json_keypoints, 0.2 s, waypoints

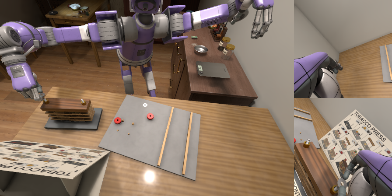R 364 -510 993, 0 1 -100, 99 17 0, 9, tips 18 30 107, 18 63 108, 7 44 64, -10 42 57. L 419 300 1215, 0 0 -100, -100 0 0, 96, tips 15 12 123, 21 -106 124, 4 -106 125, -13 -107 122. Base. Camera 837 -228 1438, -61 22 -76, 29 96 4
{"right": {"points": [363.3, -510.3, 1113.5, 349.7, -512.1, 993.4, 377.9, -507.2, 993.5], "thumb": [17.8, 29.9, 106.9], "index": [18.3, 62.6, 108.3], "middle": [6.6, 44.4, 64.4], "ring": [-9.8, 42.2, 56.9]}, "left": {"points": [418.5, 299.9, 1335.0, 360.6, 299.8, 1215.0, 476.6, 300.0, 1215.0], "thumb": [15.1, 12.0, 123.1], "index": [21.1, -105.7, 124.2], "middle": [4.0, -106.2, 125.3], "ring": [-12.5, -106.9, 121.5]}, "base": [0.0, 0.0, 0.000]}

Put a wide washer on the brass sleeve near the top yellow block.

{"right": {"points": [362.7, -510.9, 1102.5, 353.3, -512.1, 982.4, 373.0, -508.7, 982.5], "thumb": [17.1, 32.6, 105.0], "index": [18.9, 58.3, 106.3], "middle": [6.6, 44.4, 64.3], "ring": [-9.7, 42.2, 56.9]}, "left": {"points": [418.9, 300.0, 1334.9, 361.0, 300.0, 1214.9, 477.0, 300.2, 1214.9]}, "base": [-0.2, -0.1, 0.000]}
